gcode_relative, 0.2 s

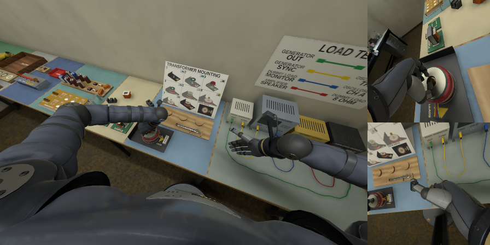R 342 -149 228, -14 80 -58, 60 -40 -70, 30, tips 86 61 87, 21 106 124, 4 107 125, -13 107 121, -29 103 103. L 439 286 66, 0 0 -100, 17 -99 0, 8, tips 18 -31 106, 18 -64 108, 6 -43 74, -10 -40 66, -21 -39 59. Base. Head 10 58. Camera 118 12 734, 53 9 -84, 17 -99 0

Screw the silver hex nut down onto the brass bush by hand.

T1 G91 G1 X0.0 Y0.0 Z0.0 A0.0 B0.0 C0.0 S30.2
T2 G91 G1 X0.3 Y0.2 Z-0.5 A0.0 B0.0 C0.0 S0.6
T2 M100 (thumb) 0.0 -2.5 0.0
T2 M100 (index) 0.5 2.4 0.0
